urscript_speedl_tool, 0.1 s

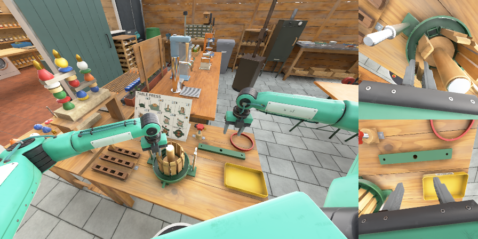R 278 473 422, 0 100 0, 98 0 -18, 60. L -113 534 333, 0 100 0, 97 0 23, 13. Base. Camera 694, 0 67 74, 100 0 0

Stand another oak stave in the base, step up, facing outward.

speedl(in_tool([0.000, 0.000, 0.000, 0.00, 0.00, 0.00]), a=5) # right
rq_move(115) # right
speedl(in_tool([-0.020, 0.005, 0.030, 0.04, 0.01, 0.00]), a=5) # left
rq_move(241) # left
set_base([0.000, 0.000, 0.00])
